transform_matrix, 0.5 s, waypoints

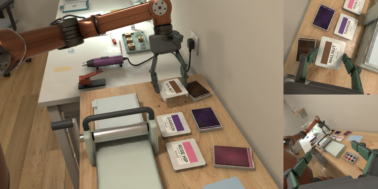R 512 49 299, -20 92 -34, 97 15 -19, 138. L 313 705 65, 26 -21 -94, -63 -77 0, 89. Camera 744 -18 627, -50 64 -58, 82 57 -7
right matrix: 0.129 0.970 -0.205 0.512 0.365 0.145 0.920 0.049 0.922 -0.194 -0.335 0.299; gripper: 0.138
left matrix: 0.728 -0.634 0.259 0.313 -0.599 -0.773 -0.208 0.705 0.332 -0.003 -0.943 0.065; gripper: 0.089

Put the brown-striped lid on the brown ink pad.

right matrix: 0.129 0.970 -0.205 0.512 0.365 0.146 0.920 0.049 0.922 -0.193 -0.335 0.299
left matrix: 0.769 -0.565 0.298 0.340 -0.548 -0.823 -0.147 0.753 0.328 -0.050 -0.943 0.059; gripper: 0.078
